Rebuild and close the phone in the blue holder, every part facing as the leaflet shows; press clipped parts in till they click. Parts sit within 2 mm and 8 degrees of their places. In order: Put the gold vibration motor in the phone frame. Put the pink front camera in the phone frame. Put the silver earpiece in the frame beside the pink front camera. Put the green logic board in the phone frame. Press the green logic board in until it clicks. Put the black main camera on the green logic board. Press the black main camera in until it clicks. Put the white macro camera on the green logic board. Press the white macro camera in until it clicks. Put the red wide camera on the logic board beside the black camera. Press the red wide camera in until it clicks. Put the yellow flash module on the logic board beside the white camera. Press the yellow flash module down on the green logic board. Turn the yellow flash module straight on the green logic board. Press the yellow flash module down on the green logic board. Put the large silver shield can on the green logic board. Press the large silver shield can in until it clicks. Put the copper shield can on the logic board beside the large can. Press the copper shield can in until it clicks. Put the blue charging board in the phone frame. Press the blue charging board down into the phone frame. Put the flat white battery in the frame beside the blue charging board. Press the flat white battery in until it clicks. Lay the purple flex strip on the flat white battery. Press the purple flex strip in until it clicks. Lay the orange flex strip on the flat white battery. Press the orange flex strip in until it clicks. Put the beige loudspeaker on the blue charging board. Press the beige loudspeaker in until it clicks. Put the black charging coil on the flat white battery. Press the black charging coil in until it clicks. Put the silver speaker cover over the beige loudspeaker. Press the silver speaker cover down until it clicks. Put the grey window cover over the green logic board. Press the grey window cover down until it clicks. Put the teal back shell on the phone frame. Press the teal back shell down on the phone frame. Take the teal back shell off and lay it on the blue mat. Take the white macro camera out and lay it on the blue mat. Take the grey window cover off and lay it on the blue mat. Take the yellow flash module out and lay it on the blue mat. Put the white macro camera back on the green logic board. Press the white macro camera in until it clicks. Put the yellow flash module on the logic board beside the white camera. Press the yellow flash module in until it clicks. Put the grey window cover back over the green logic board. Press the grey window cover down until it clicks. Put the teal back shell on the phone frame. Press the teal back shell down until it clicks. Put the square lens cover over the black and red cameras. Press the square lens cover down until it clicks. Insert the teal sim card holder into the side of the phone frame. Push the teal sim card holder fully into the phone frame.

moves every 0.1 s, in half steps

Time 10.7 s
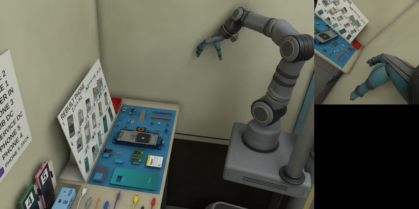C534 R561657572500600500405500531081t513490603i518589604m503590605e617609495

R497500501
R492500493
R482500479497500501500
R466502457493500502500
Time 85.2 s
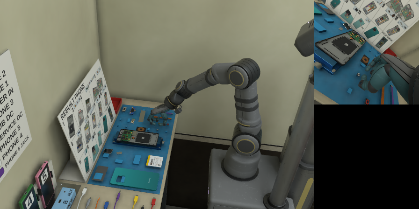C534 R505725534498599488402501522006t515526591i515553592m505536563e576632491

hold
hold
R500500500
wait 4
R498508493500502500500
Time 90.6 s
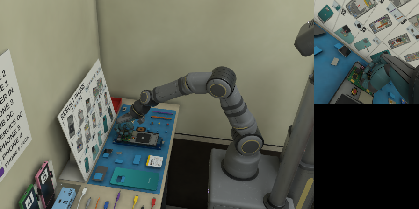C534 R469724515498599488404501526000t515530591i516546592m506536555e557639486

hold
Rt500503499i500497498m500501500
Rt500501499i500499499
Rt500499500i500501500m500499500
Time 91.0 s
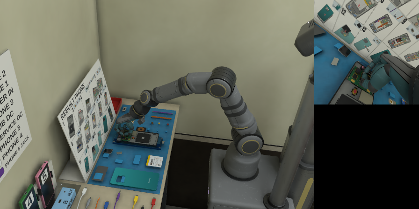C534 R469724515498599488404501526000t514529591i516546592m506537555e557639486

Rt500498500m500499500
Rt500497500i500502500
Rt500497500i500503500
Rt500496500i500504500
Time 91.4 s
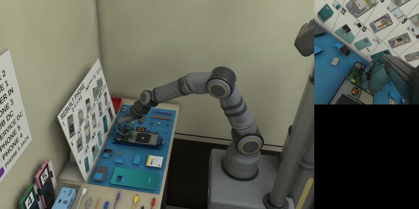C534 R469724515498599488404501526003t514527590i516548592m506536555e557639486

Rt500499500i499505500m500500503
Rm500500505
Rm500500505
Rm500501505
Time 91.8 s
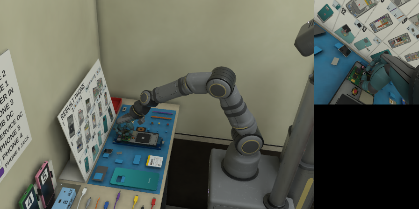C534 R469724515498599488404501526006t514526590i515552592m506536559e557639486

R500496500
R500490500
R504484499499500496500
R509480499497498491500
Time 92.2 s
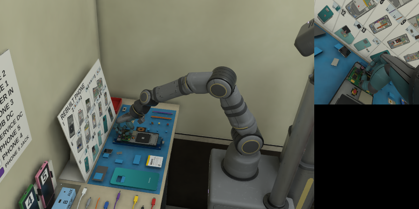C534 R470723515499599488404502526007t514526590i515553592m506537562e557638486

R514482496496498486500
R516486495495498484500
R515492494495498484500
R511496497496498486500
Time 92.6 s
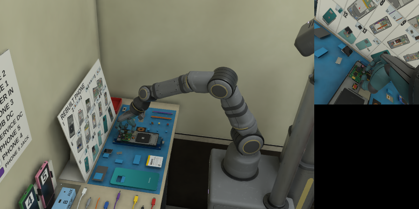C534 R472720514506599486404510525007t514526590i515553592m506537562e557638484

hold
hold
R500500500
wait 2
R500506500500498500500
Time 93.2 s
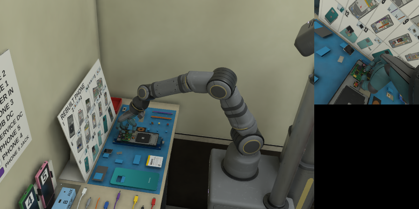C534 R473720514511598485404515524007t514526590i515553592m506537562e557638484

R500512500
R500516500
R500516500
R500518500500498500500
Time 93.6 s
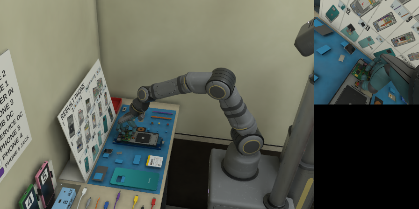C534 R473722514511598485404515524007t514526590i515553592m506537562e556639484

R502522501
R503528499
R504532499499500497500
Ri499503503
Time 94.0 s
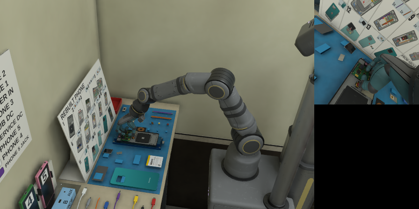C534 R473724514510598485404513523005t514526590i516550588m506537562e555639485

R507526498i499504505
Ri498505507
Ri498506508
R507512498i498507508
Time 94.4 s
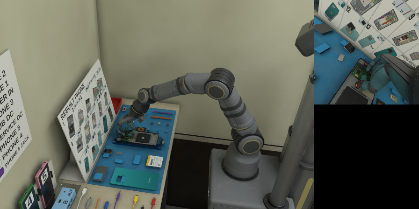C534 R473724514509598485404513523005t514526590i516550587m506537562e555639485

R507502498i497508509
R505494497i497508509
R503488499i498508507
R500484500
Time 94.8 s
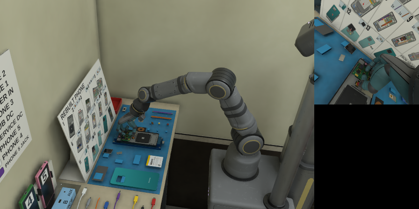C534 R474722514511598485404514523007t514526590i514553594m506537562e556639485

R499480502
R499484502i499503500
R500490500i501496496
Ri501495495
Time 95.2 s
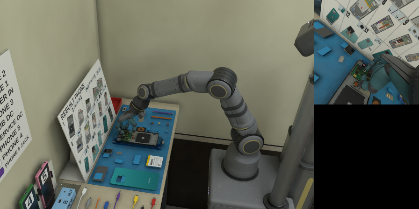C534 R474720514512598484404515523009t514526590i514558596m506537562e557638484

Ri501495496
hold
R501500503t500499500i500500499
R506500506500506500500
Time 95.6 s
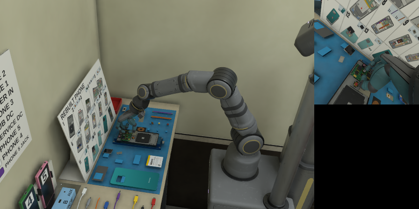C534 R474719514512598484404515523007t514526590i515554592m506537562e557638484

R516500509499516502500
R527500515501526503500
R537500523501536503500
R542500526501540503500
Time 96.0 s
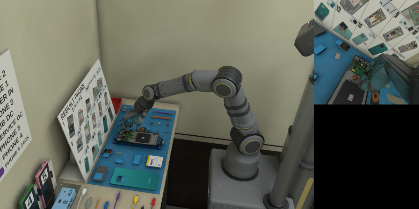C534 R478720517508598483409514539008t514525590i515554591m506537562e561636483

R546500528501542503500
R546500528503544503500
R546502528503544503500
R546502528503544503500
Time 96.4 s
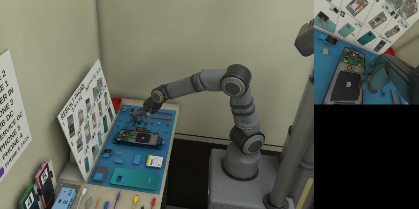C534 R487720522501599483423511562008t514525590i515554591m506537562e567634482

R546502528504544501500e525494481
R546502528504544501500e522496478
R546502526504544501500e517498474
R546502528504544501500
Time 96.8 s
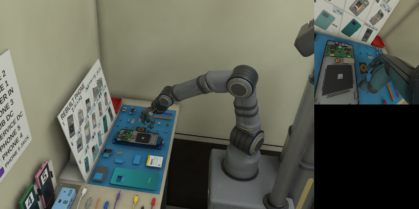C534 R495720526495599486442509581008t514525590i515554591m506537562e572633478

R546502528504544501500
R546502528504544501500
R546502526504544501500
R546504526504544501500
